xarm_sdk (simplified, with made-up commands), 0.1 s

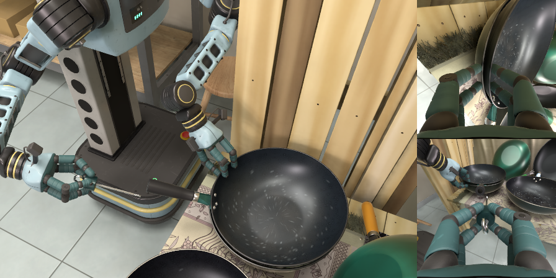R 202 -428 168, 89 34 -31, 35 -94 0, 5, tips 19 -12 130, 19 10 130, -19 9 129, -19 -12 130. L 448 -207 101, 65 -13 -75, 72 -24 66, 10, tips 19 11 131, 19 -15 131, -19 -15 131, -19 12 131. Camera 659 -741 860, -29 60 -75, 90 44 0
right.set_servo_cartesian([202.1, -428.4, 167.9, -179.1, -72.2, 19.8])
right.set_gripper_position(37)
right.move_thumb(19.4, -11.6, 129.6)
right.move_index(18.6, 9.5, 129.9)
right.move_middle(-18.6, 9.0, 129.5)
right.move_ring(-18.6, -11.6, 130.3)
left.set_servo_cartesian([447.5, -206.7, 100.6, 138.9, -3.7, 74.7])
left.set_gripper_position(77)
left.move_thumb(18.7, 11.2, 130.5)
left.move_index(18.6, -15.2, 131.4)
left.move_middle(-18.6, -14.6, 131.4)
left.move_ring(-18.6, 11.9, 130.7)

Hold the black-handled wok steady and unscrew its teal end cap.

right.set_servo_cartesian([238.8, -444.3, 128.3, -180.1, -73.2, 18.3])
right.set_gripper_position(0)
right.move_thumb(18.4, -6.6, 127.6)
right.move_index(18.6, -0.5, 124.9)
right.move_middle(-18.6, 0.0, 125.5)
right.move_ring(-18.6, -0.6, 125.3)
left.set_servo_cartesian([447.6, -206.5, 101.0, 138.8, -3.7, 74.8])
left.set_gripper_position(243)
left.move_thumb(18.7, 29.2, 130.5)
left.move_index(18.6, -30.2, 130.4)
left.move_middle(-18.6, -29.7, 130.3)
left.move_ring(-18.6, 29.9, 130.7)
